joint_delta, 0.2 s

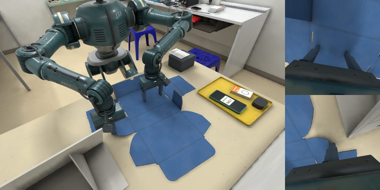R joints 94 28 -104 67 97 -81 38, 578 -198 21, 0 -1 -100, -1 -100 1, 0. L joints 93 18 -101 86 93 -80 66, 483 44 15, 0 0 -100, -1 -100 0, 80. Torso joints 248. Base. Camera 943 -224 518, -67 31 -68, 47 88 -7

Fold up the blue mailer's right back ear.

R506494509497509490499500 L488497493493494511495501 T499 B500500500
